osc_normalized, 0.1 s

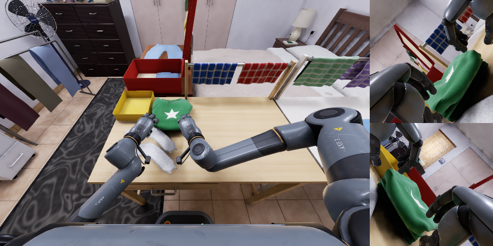R 509 -2 864, 63 0 -78, 71 41 58, 34, tips 16 22 124, 26 72 125, 6 72 124, -15 73 121. L 511 157 866, 64 -1 -77, -70 41 -59, 35, tips 16 -21 124, 26 -72 125, 6 -72 125, -15 -73 121. Base. Head 0 50. Camera 127 0 1350, 64 0 -77, 0 -100 0

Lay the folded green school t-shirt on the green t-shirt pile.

[-0.016, -0.015, 0.026, 0.000, 0.000, 0.000, 0.29, 0.000, 0.000, 0.000, 0.000, 0.000, 0.000, 0.000, 0.000, 0.000, 0.000, 0.000, 0.000, -0.019, 0.018, 0.024, 0.000, 0.000, 0.000, 0.26, 0.000, 0.000, 0.000, 0.000, 0.000, 0.000, 0.000, 0.000, 0.000, 0.000, 0.000, 0.000, 0.000, 0.000, 0.000, 0.000, 0.000]
